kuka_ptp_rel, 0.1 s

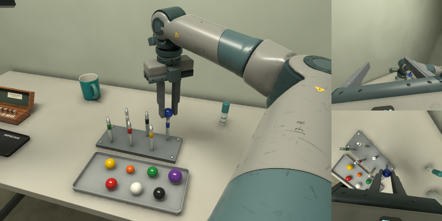R joints 90 23 -83 85 -91 97 -156, 669 -98 131, 0 0 -100, 62 -79 0, 30. L joints 64 28 -17 134 -129 84 47, 617 111 471, 79 -61 -10, -56 -77 29, 128. Torso joints 679. Camera 120 -242 529, 79 22 -57, 27 -96 1

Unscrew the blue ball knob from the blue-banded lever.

R: PTP_REL {A1 -0.09, A2 -0.10, A3 0.00, A4 -0.36, A5 0.15, A6 0.14, A7 2.76}
R: GRIP(45.5)
